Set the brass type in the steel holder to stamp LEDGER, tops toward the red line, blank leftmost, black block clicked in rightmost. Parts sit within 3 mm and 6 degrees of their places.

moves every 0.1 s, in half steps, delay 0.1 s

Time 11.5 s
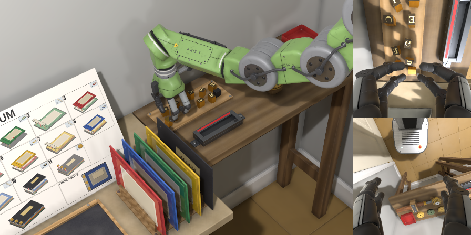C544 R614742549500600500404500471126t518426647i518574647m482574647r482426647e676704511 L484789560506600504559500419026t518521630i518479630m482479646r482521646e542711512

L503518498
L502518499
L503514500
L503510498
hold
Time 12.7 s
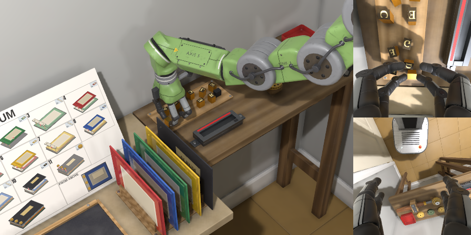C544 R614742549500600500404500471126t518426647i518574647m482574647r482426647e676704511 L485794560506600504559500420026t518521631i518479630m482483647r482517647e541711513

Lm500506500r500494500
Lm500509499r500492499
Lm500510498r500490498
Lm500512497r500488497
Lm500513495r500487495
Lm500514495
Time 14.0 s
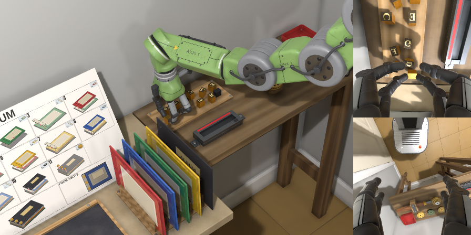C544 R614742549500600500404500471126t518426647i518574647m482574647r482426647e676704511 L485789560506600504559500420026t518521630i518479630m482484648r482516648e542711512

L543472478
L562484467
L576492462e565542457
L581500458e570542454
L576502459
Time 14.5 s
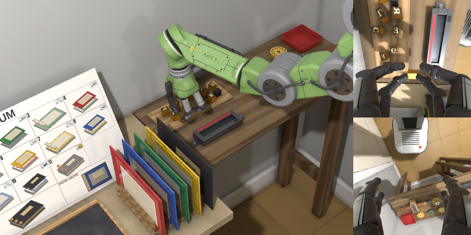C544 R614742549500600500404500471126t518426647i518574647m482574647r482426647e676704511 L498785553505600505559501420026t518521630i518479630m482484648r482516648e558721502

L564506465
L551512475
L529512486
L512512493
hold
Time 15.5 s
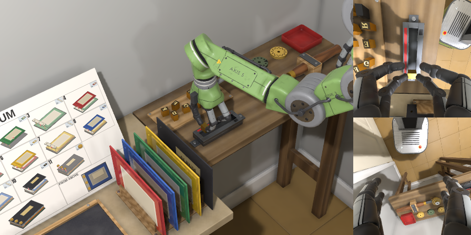C544 R614742549500600500404500471126t518426647i518574647m482574647r482426647e676704511 L510788546506600504559500420026t518521630i518479630m482484648r482516648e567724495

L498508497
L499510498
L502510499
L502510499
L502508499
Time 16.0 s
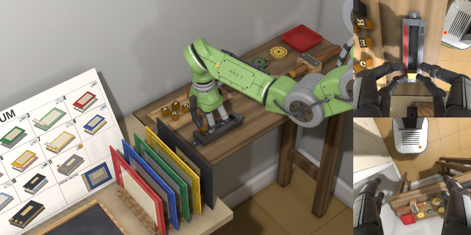C544 R614742549500600500404500471126t518426647i518574647m482574647r482426647e676704511 L510791546506600504559500420026t518521630i518479630m482484648r482516648e566725495

L500508497
L500504497
L500502497
L500498497
hold
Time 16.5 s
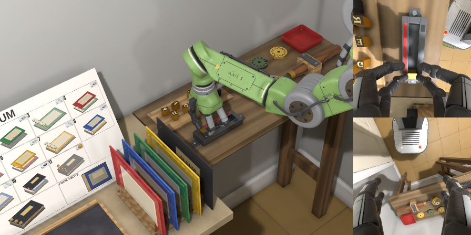C544 R614742549500600500404500471126t518426647i518574647m482574647r482426647e676704511 L509792546506600504559500420026t518521630i518479630m482484648r482516648e566725495

Lm500502498r500497498
Lm500502497r500496497
Lm500498498r500501498
Lm500497499r500503499
L502498499m500495501r500506501
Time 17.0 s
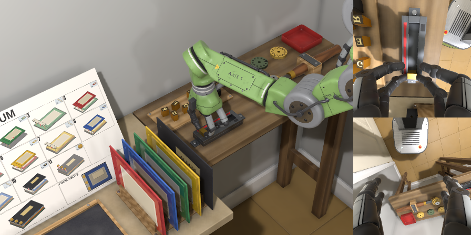C544 R614742549500600500404500471126t518426647i518574647m482574647r482426647e676704511 L509792546506600504559500420026t518521630i518479630m482482646r482518646e566725495

Lm500496502r500506502
Lm500498501r500503501
Lr500499500
Lm500501499
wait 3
L502490499r500500499
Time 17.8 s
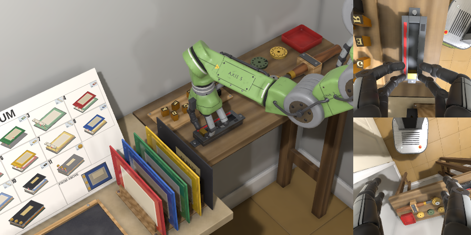C544 R614742549500600500404500471126t518426647i518574647m482574647r482426647e676704511 L509792546506600504559500420026t518521630i518479630m482479647r482521647e566725495

L503480500
L505472506
L507470517
L512476541
L517486564
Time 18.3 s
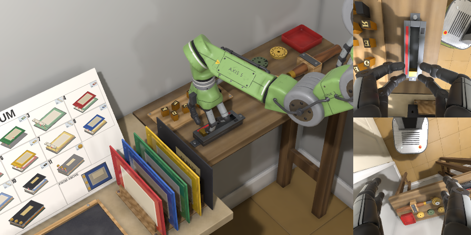C544 R614742549500600500404500471126t518426647i518574647m482574647r482426647e676704511 L510787548506600504559500420026t518521630i518479630m482479647r482521646e566724497

L523492585
L526496593
L527498594
L526498590
L522500578
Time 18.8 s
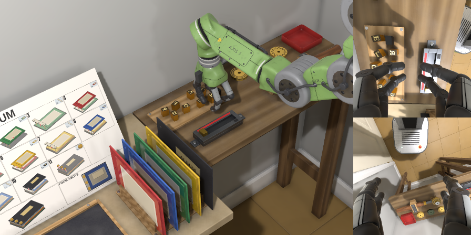C544 R614742549500600500404500471126t518426647i518574647m482574647r482426647e676704511 L516786571506600503559499420026t518521630i518479630m482479647r482521646e561718511

L518504561
L513508538
L507508517
L502504503
L502500499
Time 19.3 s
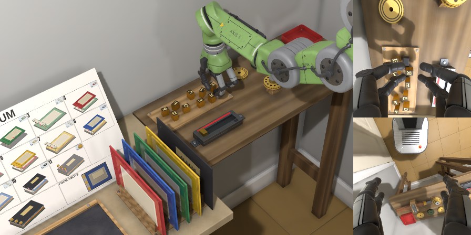C544 R614742549500600500404500471126t518426647i518574647m482574647r482426647e676704511 L519788583506600504559499420026t518521630i518479630m482479647r482521646e559716518

hold
hold
L500504500
L497510500500498500500
L497512500
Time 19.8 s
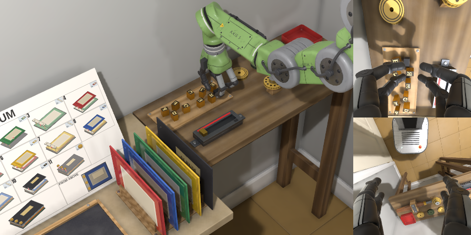C544 R614742549500600500404500471126t518426647i518574647m482574647r482426647e676704511 L518789583506600504559500420026t518521630i518479630m482479647r482521646e559716518

L499510498
L502508496
L504504495
L507500492
L508500491
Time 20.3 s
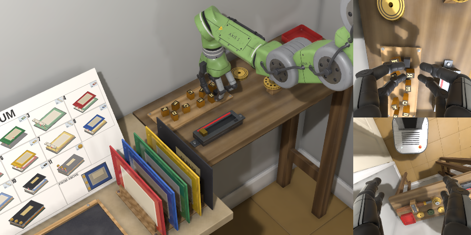C544 R614742549500600500404500471126t518426647i518574647m482574647r482426647e676704511 L518791583506600504560500420026t518521630i518479630m482479647r482521646e559716518

L508500491
L505498494
L503496498
L500494503
L498496504
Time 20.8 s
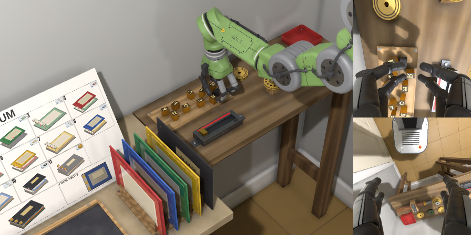C544 R614742549500600500404500471126t518426647i518574647m482574647r482426647e676704511 L519792581506600504560500420026t518521630i518479630m482479647r482521646e560717517

L498500504
L500506503
L501508502
L502508499
L500504497
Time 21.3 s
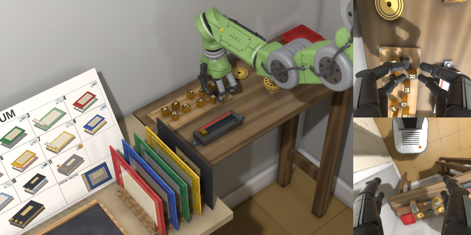C544 R614742549500600500404500471126t518426647i518574647m482574647r482426647e676704511 L518793582506600504560500420026t518521630i518479630m482479647r482521646e559716518

hold
L503500498
hold
hold
Lm500507500r500494500
hold
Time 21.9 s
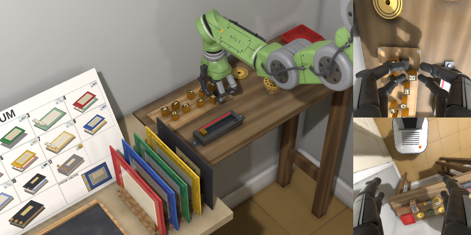C544 R614742549500600500404500471126t518426647i518574647m482574647r482426647e676704511 L518794582506600504560500420026t518521630i518479630m482479647r482521646e559716518

hold
Lr500495500
L502498499m500505499r500493500
Lm500507498r500490499
Lm500509497r500489498
Lm500511496r500488496
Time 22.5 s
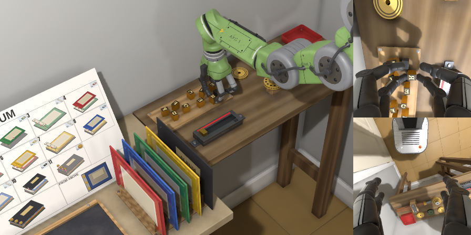C544 R614742549500600500404500471126t518426647i518574647m482574647r482426647e676704511 L518793582506600504560500420026t518521630i518479630m482483647r482516648e559716518

Lm500513495r500488495
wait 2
L502490499
L502480499
L502468499
L502462496500504500500
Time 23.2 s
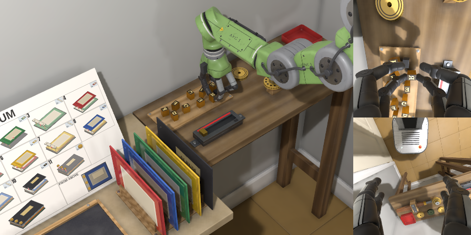C544 R614742549500600500404500471126t518426647i518574647m482574647r482426647e676704511 L518790582506600504560500420026t518521630i518479630m482483647r482516648e559716517

L502464493500514500500
L502474486500526500500
L502486476500544500500
L501494467500562500500
L499498458500582500500e504518482
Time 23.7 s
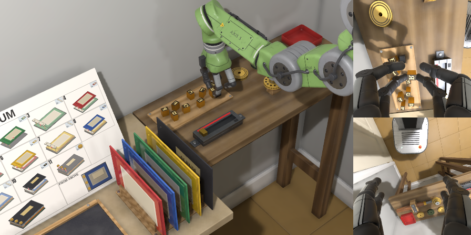C544 R614742549500600500404500471126t518426647i518574647m482574647r482426647e676704511 L518785578507600503533500406026t518521630i518479630m482483647r482516648e560717514

Re498500501 L498498450500598500500e506522478
L495498442498610501500
L491496440498618501500
L487498442498620501500
L486500443499620498500
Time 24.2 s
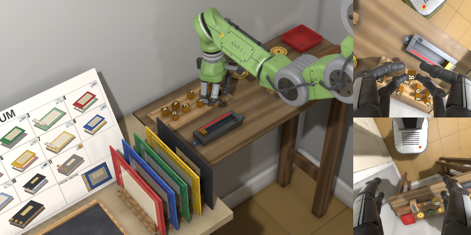C544 R614742549500600500404500471126t518426647i518574647m482574647r482426647e676704511 L516785564505600496440500420026t518521630i518479630m482483647r482516648e563722507

L483498446499620498500
L481498447498622501500
L477498452500622503500
L480500455498620501500
L482498461500614500500
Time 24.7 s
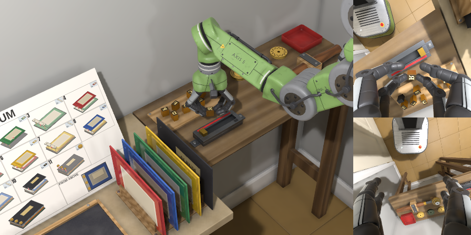C544 R614742549500600500404500471126t518426647i518574647m482574647r482426647e676704511 L510785551499600493401500515026t518521630i518479630m482483647r482516648e565727500

L484498467500604500500
L485498473498588501500
L490500480498572501500
L495504486501552502500
L497508490501534502500
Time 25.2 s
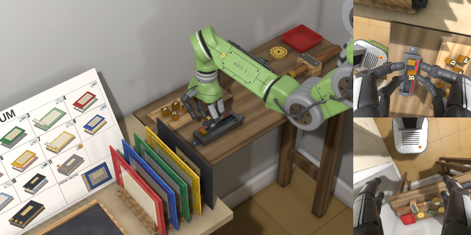C544 R614742549500600500404500471126t518426647i518574647m482574647r482426647e676704511 L507785545495600495436500577026t518521630i518479630m482483647r482516648e567729496

L501510494500516500500
L500510497500506500500
hold
hold
hold
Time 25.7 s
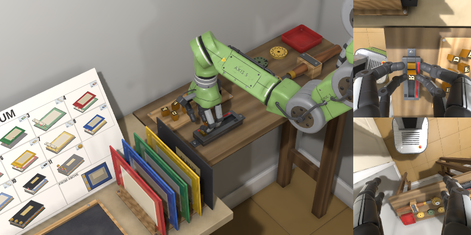C544 R614742549500600500404500471126t518426647i518574647m482574647r482426647e676704511 L506788544494600496443500582026t518521630i518479630m482483647r482516648e568730496

hold
L500502497
L499506496500502500500
L499508496
L502508499
L502510499
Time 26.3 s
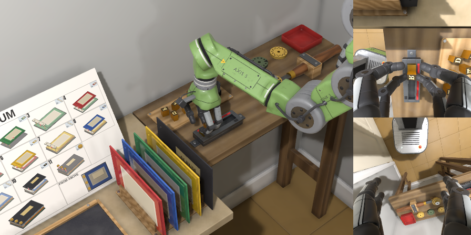C544 R614742549500600500404500471126t518426647i518574647m482574647r482426647e676704511 L506790544494600496443500582026t518521630i518479630m482483647r482516648e568730496

L502510499
L500510497
L500508497
L500504497
L500500497
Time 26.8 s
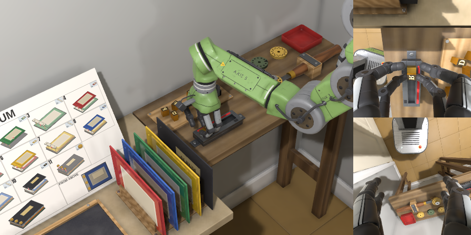C544 R614742549500600500404500471126t518426647i518574647m482574647r482426647e676704511 L505792543494600496443500582026t518521630i518479630m482483647r482516648e568730496

hold
L500498497
hold
hold
Lm500496500r500507500
Lm500493500r500509500
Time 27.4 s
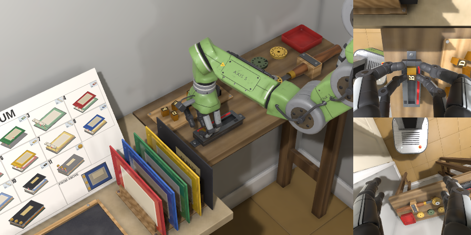C544 R614742549500600500404500471126t518426647i518574647m482574647r482426647e676704511 L505792543494600496443500582026t518521630i518479630m482484647r482516648e568730496

Lm500490500r500508499
Lm500494500r500506500
Lm500499500r500500499
Lm500503500r500498500
Lr500497500
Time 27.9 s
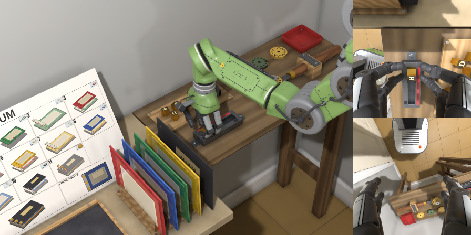C544 R614742549500600500404500471126t518426647i518574647m482574647r482426647e676704511 L505792543494600496443500582026t518521630i518479630m482476647r482524647e567730495

hold
hold
L502490499e500486500
L503480500
L503472508
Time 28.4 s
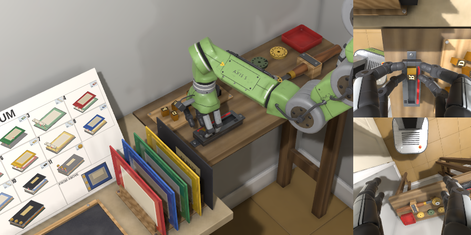C544 R614742549500600500404500471126t518426647i518574647m482574647r482426647e676703511 L505790543494600496443500582026t518521630i518479630m482478647r482521647e567728496

L506472515500498500500
L506474538500494500500
L509486560500492500500
L513494582500488500500
L514498597500486500500
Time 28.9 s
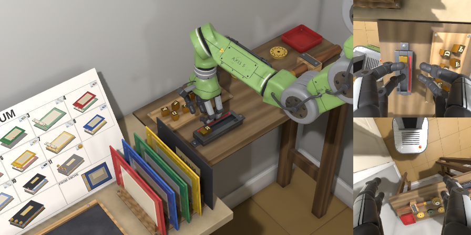C544 R614742549500600500404500471126t518426647i518574647m482574647r482426647e676704511 L507786555494600495439500579026t518521630i518479630m482478647r482521647e564725503

L516496603500486500500
L516496603501486502500
L516496603501486502500
L514498597503486500500
L512500581503488500500
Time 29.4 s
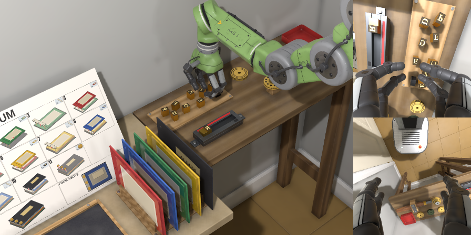C544 R614742549500600500404500471126t518426647i518574647m482574647r482426647e677704511 L510786582495600494429501570026t518521630i518479630m482478647r482521647e557714523

L511504559503492500500
L508506534
L503508515501498502500
hold
hold
